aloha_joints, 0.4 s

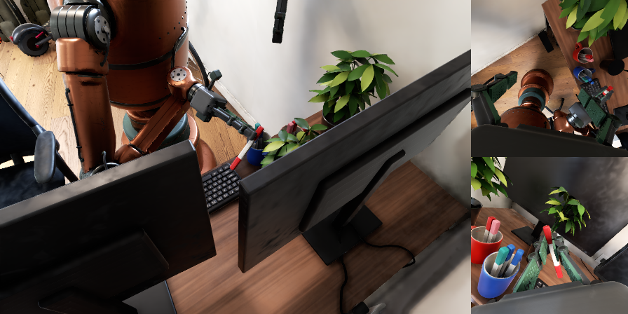R joints 11 44 -53 136 -55 -98 34, 488 -308 202, 88 -46 -11, -25 -65 72, 14. L joints 106 38 -63 104 109 -100 94, 515 -36 352, 0 -1 -100, 3 -100 1, 138. Torso joints 353. Camera 556 -810 822, -12 55 -82, 98 21 0
[1.847, 0.658, -1.093, 1.808, 1.894, -1.737, 1.633, 1.00, 0.193, 0.772, -0.920, 2.382, -0.954, -1.709, 0.597, 0.10, 0.353]

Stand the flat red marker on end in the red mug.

[1.846, 0.659, -1.092, 1.810, 1.894, -1.736, 1.634, 1.00, 0.274, 0.470, -0.905, 2.267, -1.271, -1.683, 0.628, 0.00, 0.353]
